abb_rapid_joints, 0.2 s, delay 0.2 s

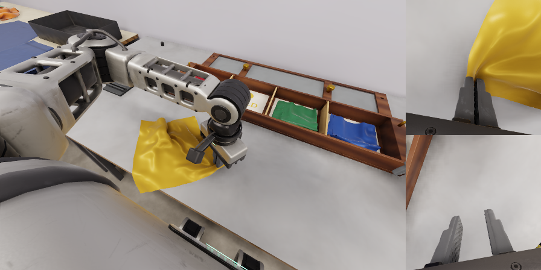R joints 117 59 -116 115 101 -83 -79, 394 -256 123, 0 0 -100, -76 -66 0, 31. L joints 78 37 -93 127 77 -88 61, 313 97 21, 0 0 -100, 48 87 0, 2. Torso joints 322. Base. Head 28 52. Camera 106 35 409, 54 29 -79, 47 -88 0
T_ROB_R: MoveAbsJ [117.3,59.4,-115.8,115.4,101.2,-82.7,-78.8], vmax, fine, tool0;
T_ROB_R: g_MoveTo 30.6;
T_ROB_L: MoveAbsJ [78.3,36.7,-92.6,126.5,76.8,-88.2,61.3], vmax, fine, tool0;
T_ROB_L: g_MoveTo 2.0;
Set_torso [322.4];
Set_base [0.0,0.0,0.0];
Set_head [28.1,51.9];

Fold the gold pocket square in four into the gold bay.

T_ROB_R: MoveAbsJ [119.6,63.0,-118.0,120.8,100.3,-82.3,-86.0], vmax, fine, tool0;
T_ROB_R: g_MoveTo 30.4;
T_ROB_L: MoveAbsJ [78.0,24.0,-91.6,118.8,77.2,-89.7,66.1], vmax, fine, tool0;
T_ROB_L: g_MoveTo 0.3;
Set_torso [321.0];
Set_base [0.0,-0.1,0.0];
